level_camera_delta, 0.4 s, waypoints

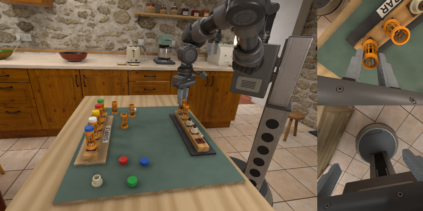R 362 78 1147, 0 100 0, 58 0 82, 110. L 123 270 721, 0 100 0, -71 0 -71, 25. Base. Camera 1222, 2 38 92, 100 -5 0

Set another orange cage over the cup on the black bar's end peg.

R500500500 L500515500500500500497 B500500500
